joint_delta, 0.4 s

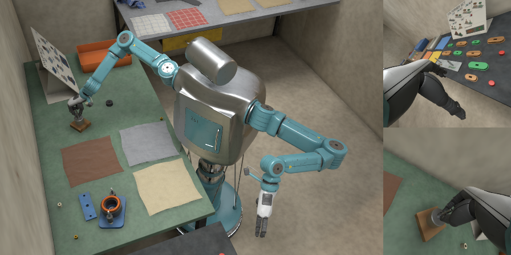R joints 73 106 -101 100 45 -41 83, 299 -674 91, 0 0 -100, 53 -85 0, 0, tips 15 40 124, 17 60 125, 7 45 63. L joints 119 93 -101 131 64 -85 65, 401 429 282, 0 0 -100, -88 -47 0, 96, tips 15 12 123, 21 -106 124, 4 -106 125. Torso joints 343. Base. Camera 1127 581 1512, -57 -37 -73, -57 82 3

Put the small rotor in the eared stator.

R500509513509510491487500t504530485i504472486m500500500 L500501500500500501499500 B500500500
